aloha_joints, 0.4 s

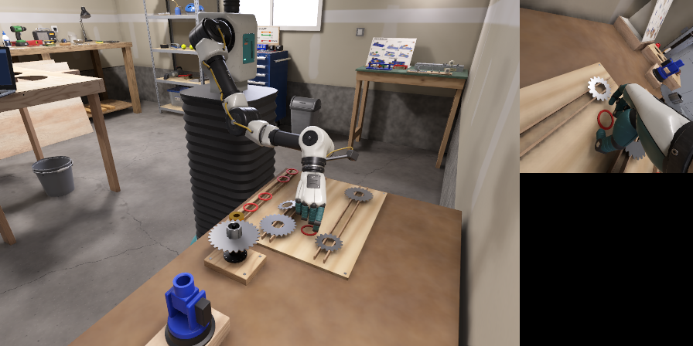R joints 34 13 58 -22 -74 65, 565 -444 811, 0 0 -100, 38 -93 0, 35, tips 16 12 112, 15 82 112, 6 43 74, -10 40 66, -21 39 60. Torso joints 359. Base. Camera 786 -1106 1300, -46 77 -44, 86 51 0
[0.598, 0.232, 1.020, -0.385, -1.297, 1.137, 0.37, 0.016, 0.012, 0.112, 0.015, 0.082, 0.112, 0.006, 0.043, 0.074, -0.010, 0.040, 0.066, -0.021, 0.039, 0.060, 0.359, 0.000, 0.000, 0.000]

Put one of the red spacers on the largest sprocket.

[0.576, 0.247, 1.067, -0.358, -1.305, 1.100, 0.36, 0.015, 0.013, 0.112, 0.015, 0.081, 0.112, 0.006, 0.043, 0.074, -0.010, 0.040, 0.066, -0.021, 0.039, 0.060, 0.359, 0.000, 0.000, 0.000]
